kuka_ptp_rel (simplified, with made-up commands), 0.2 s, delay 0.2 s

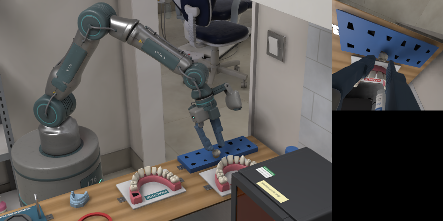R joints -7 26 96 -7 39 48, 667 57 62, 34 -4 -94, 56 81 17, 31. Torso joints 109. Camera 1175 -1347 958, -40 80 -46, 90 43 -4

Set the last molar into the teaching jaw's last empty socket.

PTP_REL {A1 -0.01, A2 0.45, A3 0.57, A4 -0.19, A5 -1.02, A6 0.24}
